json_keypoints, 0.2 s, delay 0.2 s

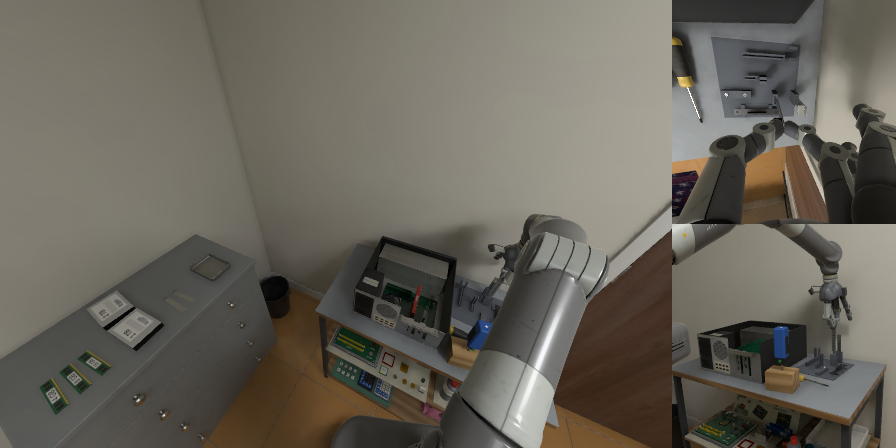R 676 -431 995, 14 -7 -99, 89 -42 16, 0, tips 0 -11 175, 30 98 175, 0 8 178, -30 97 176. Base. Camera 27 166 1701, 79 9 -61, 11 -99 0
{"arm": {"points": [658.9, -422.2, 1113.5, 667.3, -426.6, 993.5, 685.1, -435.0, 996.7], "thumb": [0.0, -11.2, 175.2], "index": [30.3, 98.0, 175.1], "middle": [0.0, 7.8, 177.6], "ring": [-30.3, 97.3, 175.7]}, "base": [0.0, 0.0, 0.000]}

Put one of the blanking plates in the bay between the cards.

{"arm": {"points": [633.7, -390.1, 1207.4, 654.3, -403.9, 1089.5, 671.9, -411.6, 1095.2], "thumb": [0.0, 2.5, 169.4], "index": [30.3, 94.0, 175.8], "middle": [0.0, -12.2, 167.3], "ring": [-30.3, 94.3, 175.9]}}
